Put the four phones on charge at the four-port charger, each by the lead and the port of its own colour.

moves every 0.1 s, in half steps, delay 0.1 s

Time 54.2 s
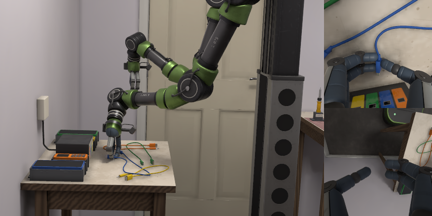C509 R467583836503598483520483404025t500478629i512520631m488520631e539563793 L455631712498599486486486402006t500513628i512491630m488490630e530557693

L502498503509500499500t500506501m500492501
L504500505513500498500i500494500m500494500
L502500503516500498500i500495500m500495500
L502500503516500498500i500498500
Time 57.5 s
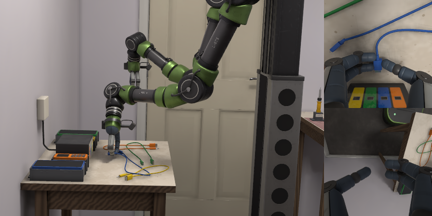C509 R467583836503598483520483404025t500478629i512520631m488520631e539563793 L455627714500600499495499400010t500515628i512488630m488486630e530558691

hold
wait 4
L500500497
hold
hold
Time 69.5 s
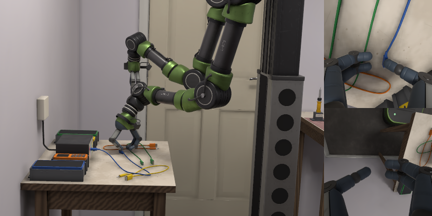C509 R467583836503598483520483404025t500478629i512520631m488520631e539563793 L465628735498600499417498444020t500518629i512481631m488481631e545562688

L498504494t500502502
L495504494t500503502
L495506494
L495508494t500504502
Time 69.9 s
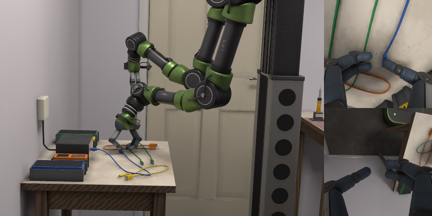C509 R467583836503598483520483404025t500478629i512520631m488520631e539563793 L465628735498600499417498444019t500518628i512481631m488481631e545562688

L498510494t500503502
L498510494
L499508496
L496504495
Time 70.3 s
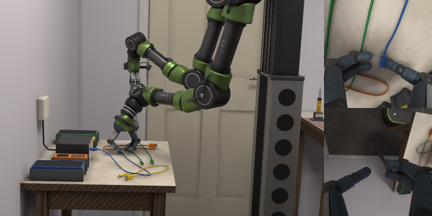C509 R467583836503598483520483404025t500478629i512520631m488520631e539563793 L464630734499600499417498444023t500522630i512481631m488481631e544562688

L494500495t500499500
L491500491
L489502491
L490504490t500499499
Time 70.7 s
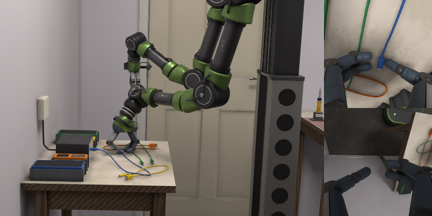C509 R467583836503598483520483404025t500478629i512520631m488520631e539563793 L463631733499600499417498444022t500521630i512481631m488481631e544562688

L491504491
L495504494
hold
hold
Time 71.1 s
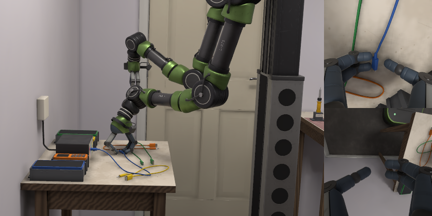C509 R467583836503598483520483404025t500478629i512520631m488520631e539563793 L461631732499600499417498444021t500520629i512481631m488481631e543562689

hold
L504494499t500501501
L507488500501500502500
L510486500494500509500
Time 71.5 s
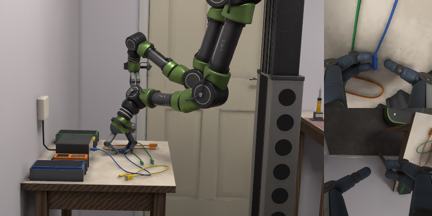C509 R467583836503598483520483404025t500478629i512520631m488520631e539563793 L461631732498600499417498444021t500520629i512481631m488481631e543562689

L512488499489500518500t500496500i500504500m500504500
L512492499483498525500t500495500i500505500m500505500
L510498497483498527500t500499500i500501500m500501500
L508502497488498521500t500497499i500502499m500502499
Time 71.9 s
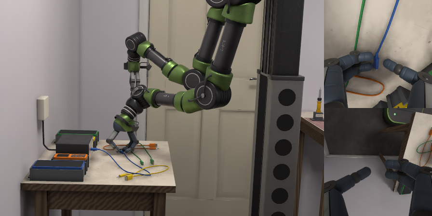C509 R467583836503598483520483404025t500478629i512520631m488520631e539563793 L462629732490599493418488444016t500517630i512484631m488484631e545563688

L505506496494500512500t500499500i500501500m500501500
L502506499t500497499i500502499m500502499
L502506499t500497498i500502499m500503499
L500504497500500497500i500503499
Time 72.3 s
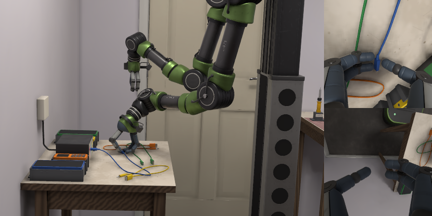C509 R467583836503598483520483404025t500478629i512520631m488520631e539563793 L463630732481598488420478444012t500515629i512485630m488486630e547563688

L499504496504500495500t500501501i500499501m500499501
L496506495507500490500t500500501i500501500m500500501
L496506495511500485500t500498500i500502500m500501500
L498504497513500481500t500500501i500501501m500500501
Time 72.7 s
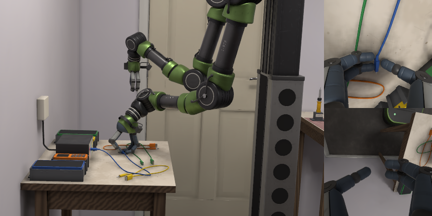C509 R467583836503598483520483404025t500478629i512520631m488520631e539563793 L463631732484598490419481444011t500514629i512485630m488487630e547563688

L499504496513500481500t500501501i500501501
L500502497513500483500m500499501
L500502497511500487500
hold
